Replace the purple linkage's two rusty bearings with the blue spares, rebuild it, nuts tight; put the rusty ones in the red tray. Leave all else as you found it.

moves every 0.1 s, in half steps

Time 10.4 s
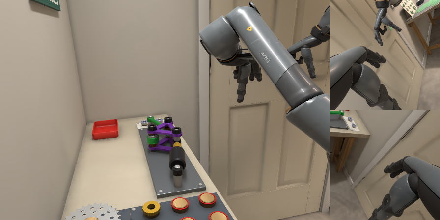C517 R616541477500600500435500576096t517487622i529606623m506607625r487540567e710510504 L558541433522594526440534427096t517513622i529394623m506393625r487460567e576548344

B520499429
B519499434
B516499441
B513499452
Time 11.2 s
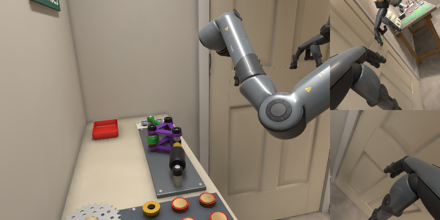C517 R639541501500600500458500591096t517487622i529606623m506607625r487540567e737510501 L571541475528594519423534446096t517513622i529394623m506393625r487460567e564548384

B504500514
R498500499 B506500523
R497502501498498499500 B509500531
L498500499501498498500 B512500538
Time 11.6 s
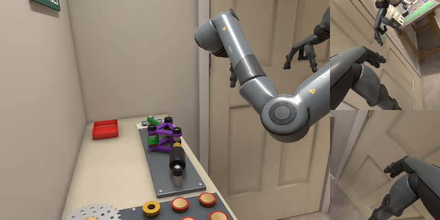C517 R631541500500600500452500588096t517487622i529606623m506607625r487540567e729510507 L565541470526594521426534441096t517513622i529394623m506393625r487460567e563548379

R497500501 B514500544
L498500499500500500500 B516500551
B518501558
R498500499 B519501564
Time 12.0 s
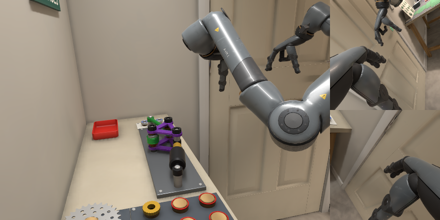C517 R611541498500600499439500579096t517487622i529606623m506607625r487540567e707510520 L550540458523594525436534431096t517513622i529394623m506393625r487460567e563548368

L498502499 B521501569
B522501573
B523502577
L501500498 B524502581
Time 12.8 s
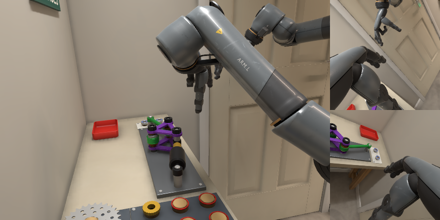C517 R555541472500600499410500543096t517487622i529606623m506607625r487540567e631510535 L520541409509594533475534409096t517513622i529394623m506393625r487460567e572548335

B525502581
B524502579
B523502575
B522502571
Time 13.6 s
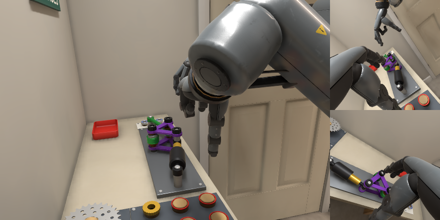C517 R520541428500600500400500501096t517487622i529606623m506607625r487540567e562510517 L515541355495594534516534407096t517513622i529394623m506393625r487460567e593548311

L499498502 B513501542
B511501536
R504498501 B509501528
L501500503 B506501520
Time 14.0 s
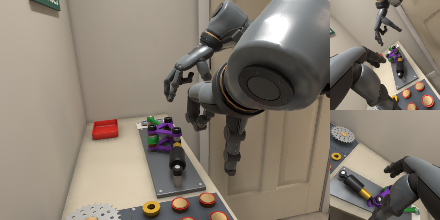C517 R514541414500600500401500489096t517487622i529606623m506607625r487540567e546510508 L517541342491594533526534410096t517513622i529394623m506393625r487460567e600548306

R501500503 B503501511
R501500504 B501501504
L501498503
hold
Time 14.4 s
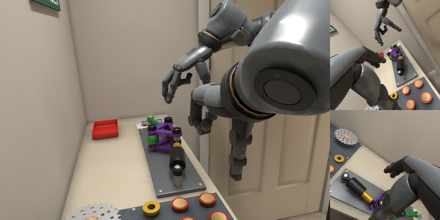C517 R513541413500600500401500488096t517487622i529606623m506607625r487540567e543510506 L517541340490594533528534410096t517513622i529394623m506393625r487460567e601548305

hold
R497502501t500501500 L497502503 B500500500
R483514513500504500500t500506502i499494501m500494500 L489510522500496500500
R465526528500508500500t500511502i499489501m500488500 L479518544500492500500
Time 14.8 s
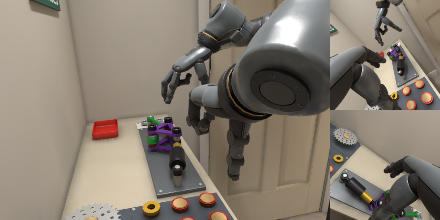C517 R512542414500600500401500489096t517488622i529604624m506606625r487540567e544510507 L516542342490594533529534411096t517513622i529394623m506393625r487460567e601549306

R450538542500512500500t500514501i499489501m500488500 L469526561500490500500
R439548551500516500500t500511500i499488500m500488500 L465528566500490500500
R434554554500518500500t500509499i499488500m500488500 L470524558500492500500
R431552555499518502500t500511500i499489500m500488500 L478518541499494502500
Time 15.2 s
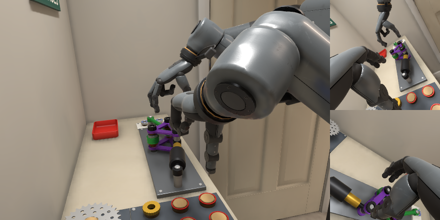C517 R499552424501600500400501500068t517504624i527588625m506589625r487540567e548513512 L509547355488594532535534413096t517513622i529394623m506393625r487460567e598551310

R436550553499516502500t500513500i499489500m500488500 L489510522499496502500
R444546547500514500500t500506500i500498500m500498500
R456534538500512500500t501520497i499491499m500492498r500500498e506502506
R468524527499508502500t500501500i500497500m500496500r500501500e503498503
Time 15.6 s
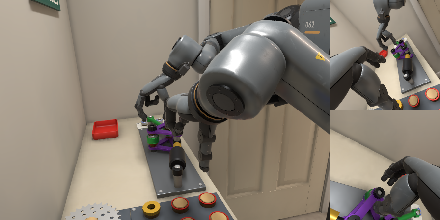C517 R486562434501600500401501511045t517518623i526579625m506580624r487540566e551514514 L508549358487594531536534413096t517513622i529394623m506393625r487460567e597552311

R483512513t500504500i500496500m500496500r500501500
Rt499495501i500501500m500500501r500500501
hold
hold
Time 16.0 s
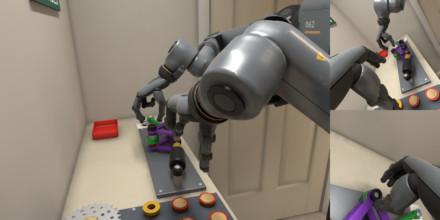C517 R484564436500600500401500512041t517519624i526576625m506576625r487541567e551514515 L508549358487594531536534413096t517513622i529394623m506393625r487460567e597552311

R499514496500502500500
R497528495t500499500
R499530496
R501524498
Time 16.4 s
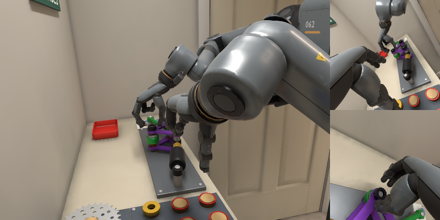C517 R484568435500600500401500513042t517518624i526576625m506576625r487540567e551517514 L508549358487594531536534413096t517513622i529394623m506393625r487460567e597552311

R500514500
hold
hold
Rt500503500i500498500m500497500
Rt500505500i500495500m500495500
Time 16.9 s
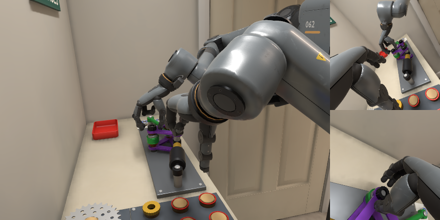C517 R484570435500600500401500513041t517518624i526576625m506576625r487540567e551518513 L508549358487594531536534413096t517513622i529394623m506393625r487460567e597552311

Rt500505500m500495500
Rt500505500i500496500m500495500
Rt500504500i500496500m500495500
Rt500504500i500496500m500495500
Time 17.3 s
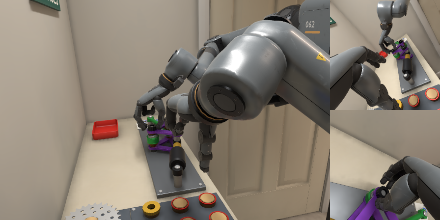C517 R484570435500600500401500513030t517523624i526570625m506569625r487540567e551518513 L508549358487594531536534413096t517513622i529394623m506393625r487460567e597552311

Rt500499500i500496500m500495500
R500500500i500496500m500495500
Ri500496500m500495500
Ri500495500m500495500
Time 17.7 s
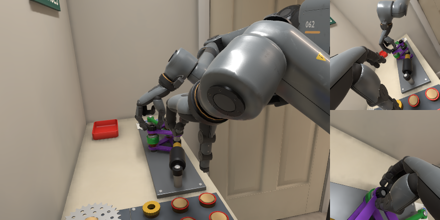C517 R484570435500600500401500513026t517522624i525565625m506563625r487540567e551518513 L508549358487594531536534413096t517513622i529394623m506393625r487460567e597552311

Ri500495500m500500499
Ri500495500m500500499
Rt501509498i500497499m500495498
Rt502521495i499492497m500489496r500500497
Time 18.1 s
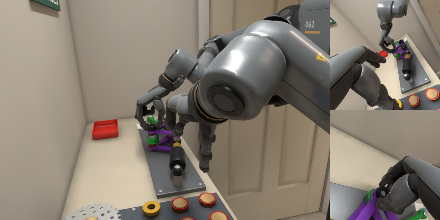C517 R484570435500600500401500513022t517523623i525562625m506562624r487540567e551518513 L508549358487594531536534413096t517513622i529394623m506393625r487460567e597552311

Rt503530491i499487495m500485494
Rt502527491i499487495r500500497
Rt503527491i499486495r500500497
Rm500485494r500500497
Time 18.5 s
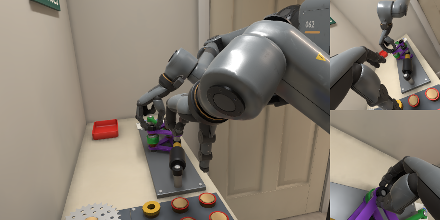C517 R484570435500600500401500513020t517525623i525562624m506561624r487541562e551518513 L508549358487594531536534413096t517513622i529394623m506393625r487460567e597552311

Rr500500497
hold
Rr500500497
hold
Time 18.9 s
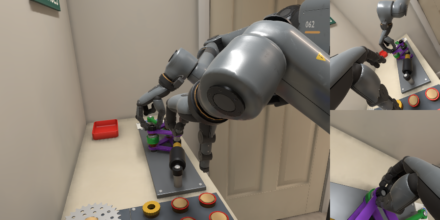C517 R484570435500600500401500513020t517525623i525562624m506561625r487541559e551518513 L508549358487594531536534413096t517513622i529394623m506393625r487460567e597552311

R500500500500498500500
R500500500500486500500r500501499
R500500500500472500500
R501500498500464500500t502529490i499485495m500485493r500501499
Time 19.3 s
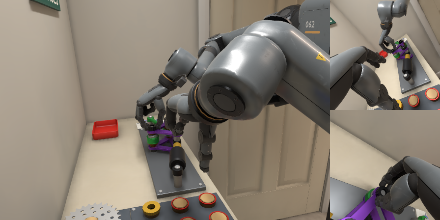C517 R484570435500600500400500499020t519525623i525562625m506560625r487541558e553517515 L508549358487594531536534413096t517513622i529394623m506393625r487460567e597552311

R501500498500462500500t501532488i499483494m500484492r500501499
R501500498500462500500t500536486i498481493m500483491r500501499
R501500498500464500500t499537485i498480492m500482491
R501500496498464499500t498537485e508478513
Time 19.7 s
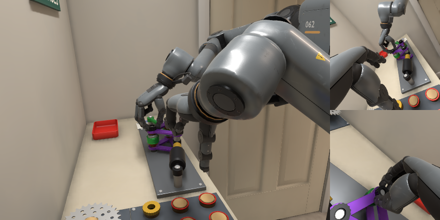C517 R484570435500600500404500472019t521526623i525562625m506559624r486542557e555514519 L508549358487594531536534413096t517513622i529394623m506393625r487460567e597552311

R501500496498462499500
R501500496500462500500
R501500496500464500500
R501500498500478500500t497537484m500482490
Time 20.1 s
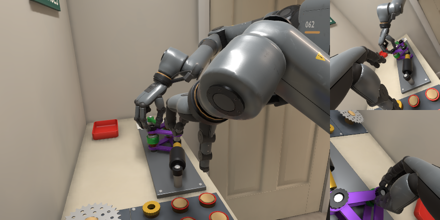C517 R484570435500600500415500448019t519525624i525562625m506560625r486542556e557509521 L508549358487594531536534413096t517513622i529394623m506393625r487460567e597552311

R501500498
hold
R499500502500500500500t503531489i499486494m500483491r500501499
Rt504522494i499491497m500488495
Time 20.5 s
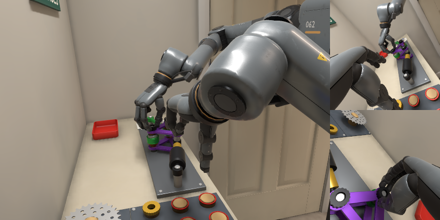C517 R484570434500600500415500447019t512525623i525560624m506561625r486543556e557509521 L508549357487594531536534413096t517513622i529394623m506393625r487460567e597552311

Rt502508498i500497499m500495498r500499500
Rt501500500i500501500m500500501r500499501
Rt500499500i500501500m500501500
Rt500499500i500502500m500502500 L499500502
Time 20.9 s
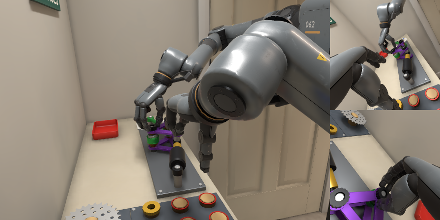C517 R484570435500600500415500447024t513522623i525562625m506563625r486542557e557509521 L508549357487594531536534413096t517513622i529394623m506393625r487460567e597552311

Rt500499500i500502500m500502500
Rt500496500i501507500m500507500r500500501 L500500500
Rt502492500i501513500m500512500r500499505
Rt503494500i501512500m500511499r500498506
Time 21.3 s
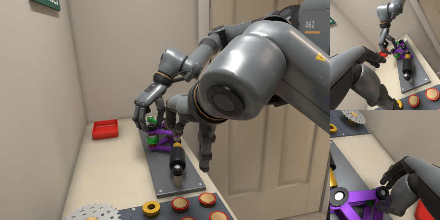C517 R484570435500600500415500447039t514517623i526572625m506572625r487541560e557509522 L508549358487594531536534413096t517513622i529394623m506393625r487460567e597552311

Rt503498500i501507500r500498507
Rt502501500i500502500r500499505
hold
R500500500500506500500r500500502
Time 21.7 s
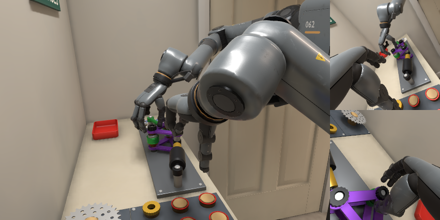C517 R484570435500600500415500448043t517517623i526576625m506576624r487540566e557509522 L508549358487594531536534413096t517513622i529394623m506393625r487460567e597552311

R500500500500538500500t500501500
R498500499500572500500
R489500503500588500500e470538463
R479500508500586500500e463530454
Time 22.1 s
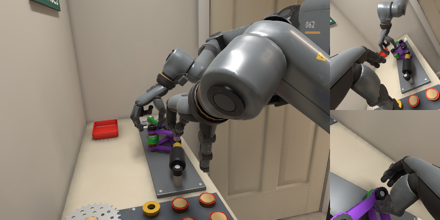C517 R482570436500600499400500498043t517517623i526576625m506576624r487540567e554515517 L508549358487594531536534413096t517513622i529394623m506393625r487460567e597552311

R479500518502554501500
R480500529502520501500
R472500527t501506500
R466500514t501509500
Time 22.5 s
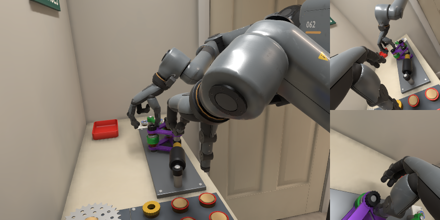C517 R478570440500600500401500514050t514510624i526576625m506576624r487540567e552516514 L508548358487594531536534413096t517513622i529394623m506393625r487460567e597552311

R465500491t502512500
R470500469t504512500
R489500456t507511500
R508500452t509506500 L501500496
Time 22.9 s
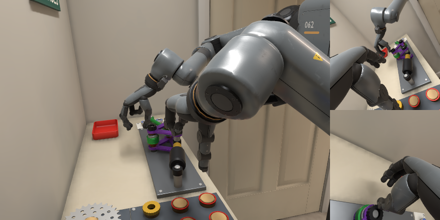C517 R473570435500600500401500514033t515527623i526576625m506577624r487540567e548518510 L507549358487594531536534413096t517513622i529394623m506393625r487460567e597552311

R524500466t507498500 L503498497502498501500
R534500488t504494501
R531500515t499494501 L501498503500500500500
R523500531t497493501
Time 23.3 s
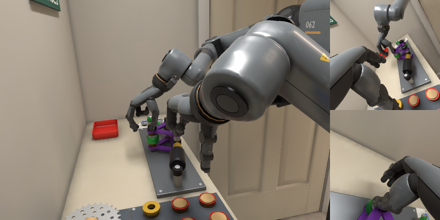C517 R479570433500600500401500513038t524522624i526576625m506577624r487540567e548519510 L508548357487594532537534414096t517513622i529394623m506393625r487460567e598552311

R508502540t494493500 L499500504
R493502546t492495500e516480527 L499500504
R477502539t491502499
R464502520t493508499
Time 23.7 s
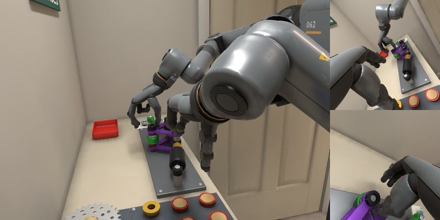C517 R478570441500600500401500514050t515510624i526576625m506577624r487540567e552516515 L508548358487594532536534413096t517513622i529394623m506393625r487460567e597552311

R463502492t497510499
R473500466t500508500 L499502496
R493498458t503506500 L502500494
R511500455t507503501 L504500495
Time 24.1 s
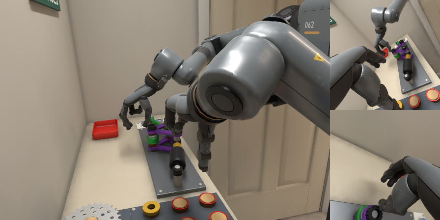C517 R473570436500600500401500514034t511526622i526576625m506577624r487540567e548517510 L507549358487594532536534413096t517513622i529394623m506393625r487460567e597552311

R526502466t507496501
R535504482t506491502
R535504508t503488502
R530504531t501486502 L501498504
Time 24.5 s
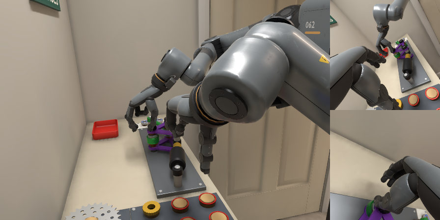C517 R479569433500600500401500513037t522523623i526576625m506576624r487540567e548518509 L508549357487594532537534414096t517513622i529394623m506393625r487460567e598552311

R513504544t497487501
R495504547t494491500
R477502537t493499500
R466502518t494506500 L497500503
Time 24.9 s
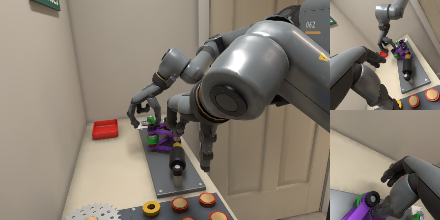C517 R478570441500600500401500514054t516506624i526576625m506577624r487540567e552517514 L508548358487594532536534413096t517513622i529394623m506393625r487460567e597552311

R465500491t497509500e484496484
R473498468t500511500 L499500496
R489498458t504512500
R508498452t509510500 L502502494
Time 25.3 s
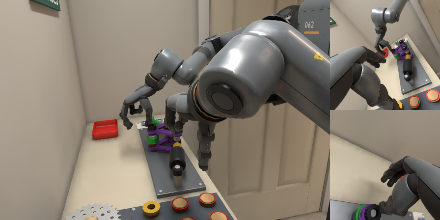C517 R473570437500600500401500514037t509523622i526576625m506577624r487540567e548517510 L507548358487594531536534413096t517513622i529394623m506393625r487460567e597552311

R525500458t510502500
R537502477500500500500t510494501
R540504507t506490502 L503498499
R537502529t502490502 L501498504
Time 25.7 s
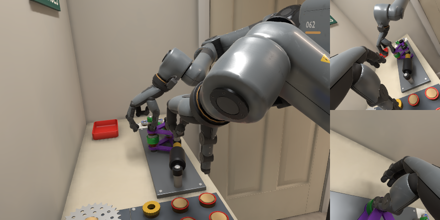C517 R480569433500600500401500513039t523521623i526576625m506577624r487540567e548518510 L508549357487594532537535414096t517513622i529394623m506393625r487460567e598552311

R528500524t499492501
R522500511t496495500 L498500506
Rt496499500
Rt497501500
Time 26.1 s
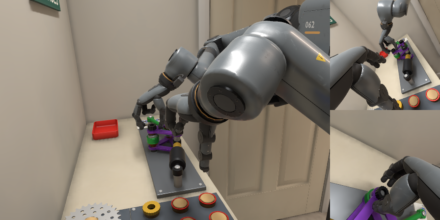C517 R484569435500600500401500513045t519515624i526576625m506577624r487540567e551518513 L508549358487594532536534413096t517513622i529394623m506393625r487460567e597552311

R501500498t498502500 L501500498
R501500498 L501498498
R498500499t499501500
R489500503
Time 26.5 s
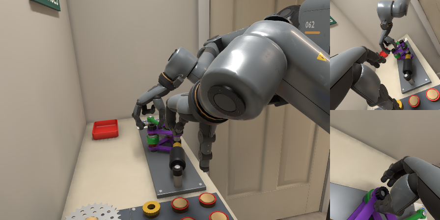C517 R483570435500600500401500513043t517517624i526576625m506576624r487540567e551518513 L508548358487594532536534413096t517513622i529394623m506393625r487460567e597552311

R481502506
R481502519e502488507
R479500531
R472498527t500506499
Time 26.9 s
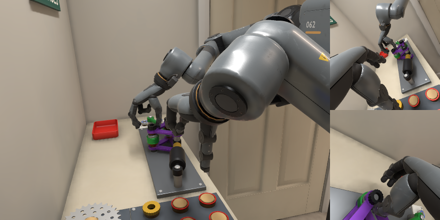C517 R479570439500600500401500513050t516510624i526576625m506576624r487540567e551516514 L508548357487594532536534413096t517513622i529394623m506393625r487460567e597552311

R466500512t500509499
R465500491t502511499
R472498470t504512499
R489498456t506510500
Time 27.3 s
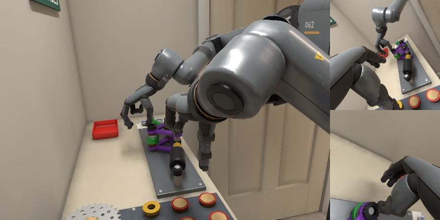C517 R473570438500600501401500513038t512522622i526576625m506577624r487540567e549517511 L507548358487594532536534413096t517513622i529394623m506393625r487460567e597552311

R508498452t508505500 L501502496
R524500466t506498501 L503500497
R534500488t504494501
R531500515t500494501 L501498503
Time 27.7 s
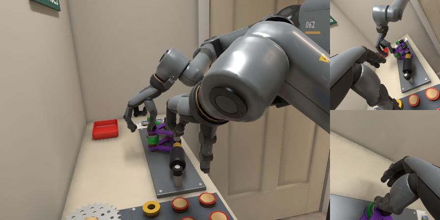C517 R478569432500600500401500513036t521524623i526576625m506576624r487540567e547519508 L508549357487594532537534414096t517513622i529394623m506393625r487460567e598552311

R523500531t498493501
R510502541t495493501 L499500504
R493502546t493494501e518482527
R477502539t493501500
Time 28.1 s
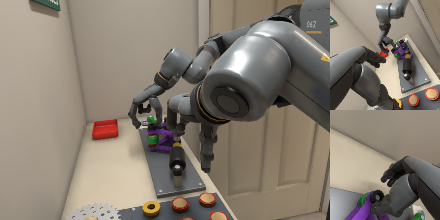C517 R480569439500600500401500513052t520508624i526576625m506577624r487540567e551517514 L508548357486594532537535414096t517513622i529394623m506393625r487460567e598552311

R464502520t493508499 L496500505
R463500492t495511499
R468498468t499511499 L499502496
R473496461t503509500
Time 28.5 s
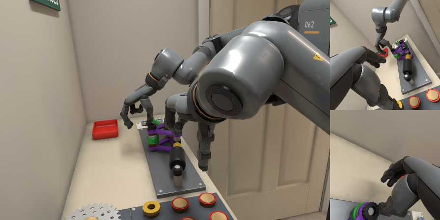C517 R473570438500600501401500514041t510519623i526576625m506577624r487540567e549517511 L507549358487594532536534413096t517513622i529394623m506393625r487460567e597552311

R480498458t507506500 L502500494
R503500453t506501501 L501500496
R525500456t503498501
R547500478t501496500
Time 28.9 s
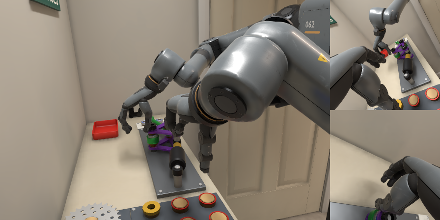C517 R475570428500600500401500513039t517521624i526576625m506577624r487540567e545519505 L508549357487594532537534413096t517513622i529394623m506393625r487460567e598552311

R559500507t500496500e518496527 L501498503
R546498532
R529496541
R512498527
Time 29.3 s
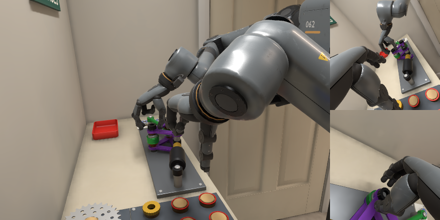C517 R484569435500600500401500513042t517518623i526576625m506577624r487540567e550518512 L508548358487594532536534413096t517513622i529394623m506393625r487460567e598552311

hold
R500500500
hold
Rt500503500i500497500m500498500
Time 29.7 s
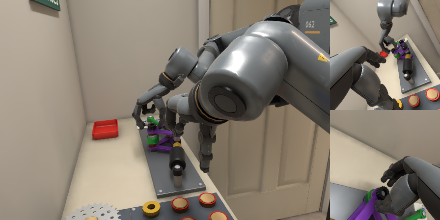C517 R484569435500600500401500513042t517518623i526576625m506576624r487540567e551517513 L508548357487594532536534413096t517513622i529394623m506393625r487460567e598552311

Rt500505500i500495500m500495500
Ri500495500
Rt500504500i500495500m500495500
Rt500504500i500495500m500495500
